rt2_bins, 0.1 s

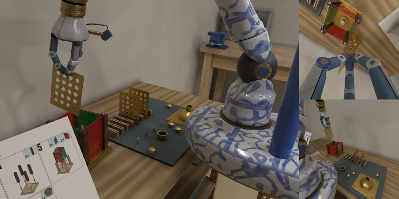R 485 335 322, 19 2 -98, -15 99 -1, 0, tips 0 -8 146, 5 4 146, -5 4 146. Base. Camera -58 820 542, 46 -80 -39, -85 -52 6

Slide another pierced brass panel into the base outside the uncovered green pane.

0 128 129 121 128 128 128 207 128 128 128 128 128 128 128 128 128 128 128 128
